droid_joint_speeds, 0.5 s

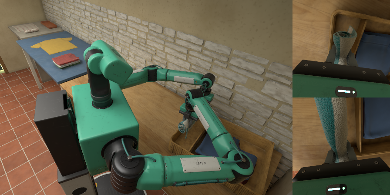R joints 82 18 -80 103 -96 99 55, 518 6 173, 0 0 -100, 49 -87 0, 29. L joints 80 22 -73 79 -102 100 83, 680 98 175, 1 -1 -100, 49 -87 1, 28. Torso joints 615. Base. Camera -3 -539 915, 33 71 -62, 92 -39 4

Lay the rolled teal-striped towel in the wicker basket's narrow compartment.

[-0.15, -0.01, -0.13, -0.01, -0.18, -0.14, -0.01, 0.74, -0.15, 0.04, -0.07, 0.03, -0.10, -0.15, 0.01, 0.75, 0.000, 0.000, 0.000, 0.000]
